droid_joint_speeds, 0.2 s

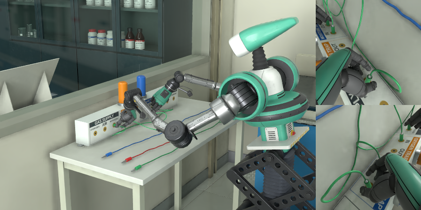R joints 71 26 -49 79 53 -67 -72, 702 -111 834, 64 -27 -72, 1 94 -34, 16, tips 15 25 124, 16 69 125, 6 44 73, -10 40 63, -21 39 57. L joints 60 29 -29 80 53 -73 -87, 700 213 833, 64 27 -72, -2 94 34, 16, tips 15 -26 125, 16 -69 126, 7 -44 74, -10 -40 64, -21 -39 58. Torso joints 166. Base. Camera -618 1865 1574, 53 -80 -29, -83 -55 0

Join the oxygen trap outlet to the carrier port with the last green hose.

[-0.08, 0.18, 0.04, 0.59, -0.25, -0.23, 0.63, 0.83, 0.000, 0.000, 0.000, 0.002, -0.012, -0.002, 0.000, 0.000, 0.006, 0.001, 0.000, 0.006, 0.000, 0.000, 0.000, -0.17, 0.17, 0.09, 0.58, -0.15, -0.17, 0.59, 0.82, 0.005, -0.008, -0.001, 0.002, 0.015, -0.001, 0.000, 0.000, 0.000, 0.000, -0.002, 0.006, 0.000, 0.000, 0.000, 0.000, -0.002, 0.000, 0.00]
